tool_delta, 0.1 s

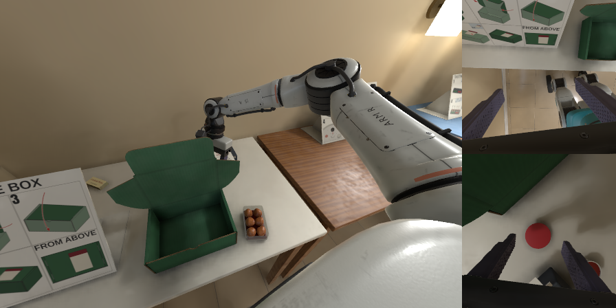R -81 452 417, -13 98 -16, -85 -3 53, 83. L -371 170 29, 0 100 0, 88 -1 48, 128. Base. Head -29 40. Camera 527, 0 64 76, 100 0 0

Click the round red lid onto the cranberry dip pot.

R498499506500501513500 L500500500
